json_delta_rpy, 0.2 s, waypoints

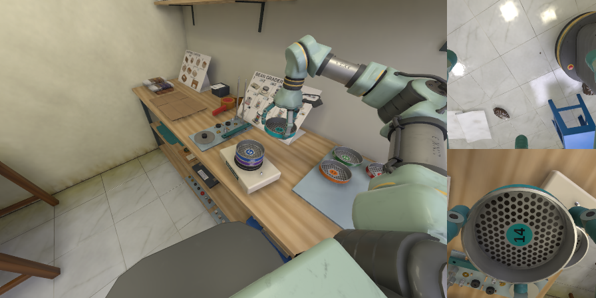R 461 -431 214, 0 0 -100, -11 99 0, 113, tips 0 -68 148, 55 30 147, -55 31 147. L 281 517 214, 0 0 -100, 30 -95 0, 142, tips 0 82 147, 71 -41 147, -71 -41 147. Base. Head -23 43. Camera 100 -34 543, 67 -29 -68, -40 -92 0

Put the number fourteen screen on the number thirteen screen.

{"right": {"position": {"x": 0.3, "y": 0.4, "z": 0.5}, "rotation": {"roll": -0.1, "pitch": -0.2, "yaw": 0.0}, "grip": 0.69, "thumb": {"thumb_x": 0.0, "thumb_y": 11.7, "thumb_z": 1.6}, "index": {"index_x": -16.2, "index_y": -9.4, "index_z": 0.1}, "middle": {"middle_x": 17.2, "middle_y": -10.2, "middle_z": 0.1}}, "left": {"position": {"x": -0.1, "y": 0.3, "z": -0.1}}, "base": {"forward": -2.5, "left": -4.1, "turn_left": 3.9}}
